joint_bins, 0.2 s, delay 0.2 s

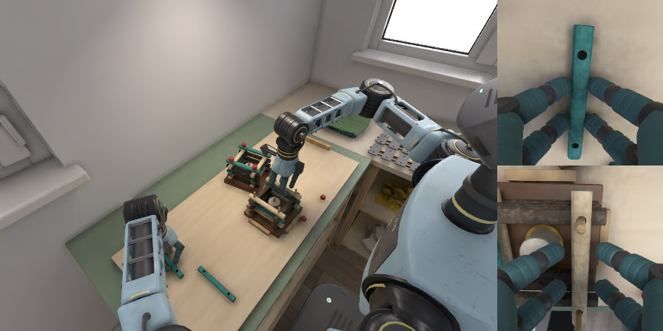R joints 99 33 -93 108 -82 89 -16, 419 -73 108, 0 0 -100, 2 -100 0, 25, tips 19 -20 131, 19 21 131, -19 21 131, -19 -20 131. L joints 89 49 -95 79 -90 84 -59, 549 298 31, 0 0 -100, 1 -100 0, 12, tips 19 14 131, 19 -15 131, -19 -17 132, -19 11 132. Torso joints 552. Base. Camera 174 390 681, 47 -56 -69, -77 -64 -1

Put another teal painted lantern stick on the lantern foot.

129 128 129 128 129 129 128 59 128 128 128 128 128 128 128 128 128 128 128 128 129 129 129 129 128 130 128 0 128 125 127 128 132 126 128 132 125 128 124 125 128 128 128 128
